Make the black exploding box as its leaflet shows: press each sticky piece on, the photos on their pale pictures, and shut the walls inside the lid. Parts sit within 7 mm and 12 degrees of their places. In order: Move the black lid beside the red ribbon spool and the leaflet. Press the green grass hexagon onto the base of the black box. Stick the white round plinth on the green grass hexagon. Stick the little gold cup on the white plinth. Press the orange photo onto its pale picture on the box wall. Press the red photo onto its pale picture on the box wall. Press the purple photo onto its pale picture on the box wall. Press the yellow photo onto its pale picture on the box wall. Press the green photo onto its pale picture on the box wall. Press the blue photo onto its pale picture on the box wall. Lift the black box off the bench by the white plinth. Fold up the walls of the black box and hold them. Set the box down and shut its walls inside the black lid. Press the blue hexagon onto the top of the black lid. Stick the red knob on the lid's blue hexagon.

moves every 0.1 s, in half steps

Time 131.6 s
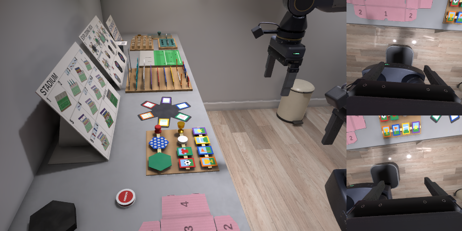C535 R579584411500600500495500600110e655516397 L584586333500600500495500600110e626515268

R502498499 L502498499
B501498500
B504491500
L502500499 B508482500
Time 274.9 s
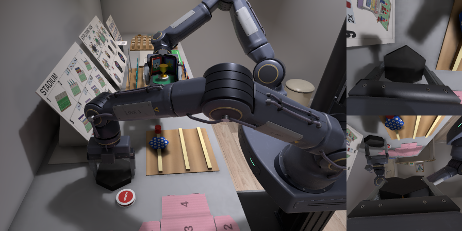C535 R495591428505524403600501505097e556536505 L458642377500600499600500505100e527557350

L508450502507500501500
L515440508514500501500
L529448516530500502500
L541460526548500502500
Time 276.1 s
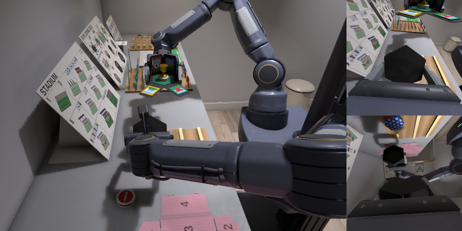C535 R495591428505524403600501505097e556536505 L487616395496541591600500505100e550563302

L556458529567498503500
L545464528554500503500
R503498501 L529474537535500502500
L515482542519500501500
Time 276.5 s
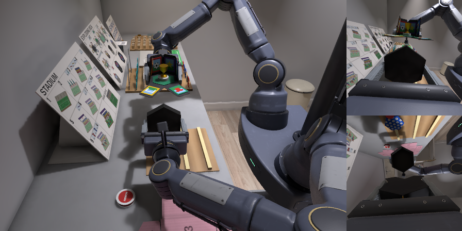C535 R495591428505524403600501505097e556536505 L496609401494503600600500506100e554585292

L506490542507500501500
L503492535
L501496520
L500498509
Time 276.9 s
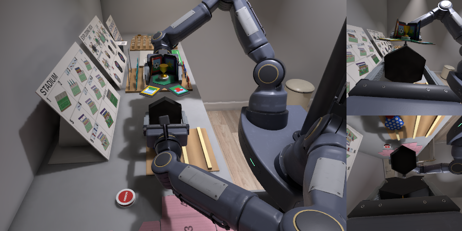C535 R495591428505524403600501505097e556536505 L496608408494500600600500506100e551588294

hold
hold
hold
L503486501
L504472503
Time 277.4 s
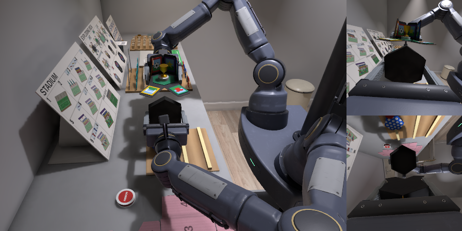C535 R495591428505524403600501505097e556536505 L496607409494500600600500506100e550587294

L503458505
L504450507
L503454510
L500460513
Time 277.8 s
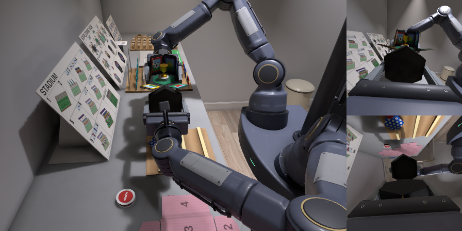C535 R495590428505524403600501506097e556536505 L496598410494500600600500506100e551581295

R502500499502500499500 L501468520
L501472524
L501480527500502500505
L501482527
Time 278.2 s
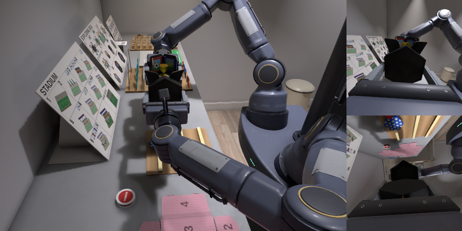C535 R495591428505524403600500506097e556536505 L496592415495500600600500505100e549578297

L501478520494500501500
L503468510487498500500
L503458505475500500500
L502450508468500499500
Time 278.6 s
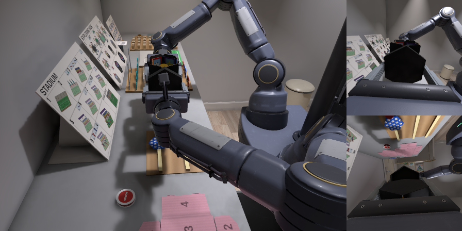C535 R495591428505524403600500506097e556536505 L496586417495509599600500505100e550567301

L500440513461500498500
L500434518458500497500
L501438522456500498500
L501448527453500498500
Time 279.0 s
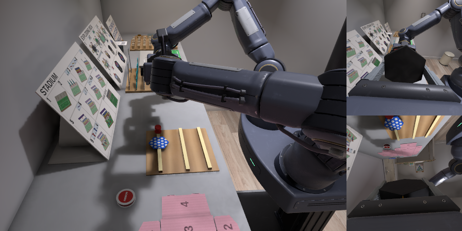C535 R495591428505524403600500506097e556536505 L496574421496538592600500505100e557540316

L500458534449500498500
L501472536447500499500
L500486534444498498500
L501494531444498498500
